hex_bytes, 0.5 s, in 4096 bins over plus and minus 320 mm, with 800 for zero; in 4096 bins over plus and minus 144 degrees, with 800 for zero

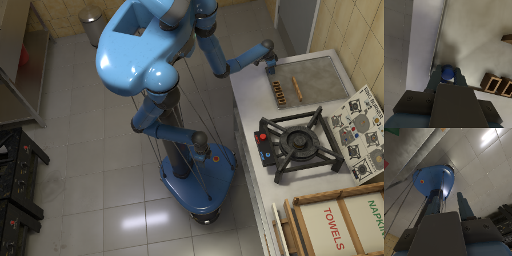R -132 1608 839, 0 100 0, -37 0 -93, 44. L 296 1694 1498, 17 98 4, 21 0 -98, 33. Base. Camera 1716, -10 83 54, 99 12 0

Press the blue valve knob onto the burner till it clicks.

80080080080080080087180980F7AE7FF800803FF9800800800
